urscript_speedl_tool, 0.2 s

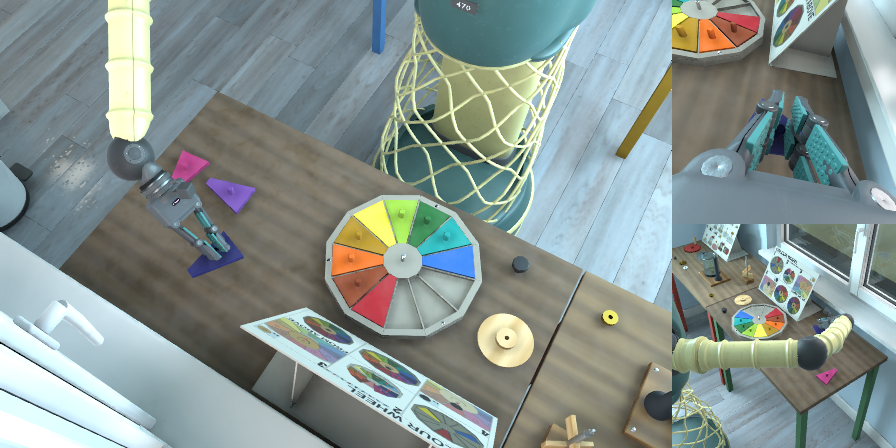R -276 1065 530, 60 61 -52, -66 0 -75, 13. Camera 1977, -3 88 48, 100 4 0

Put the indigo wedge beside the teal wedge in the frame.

speedl(in_tool([0.119, -0.135, 0.154, -0.51, 0.04, 0.41]), a=5)
rq_move(255)
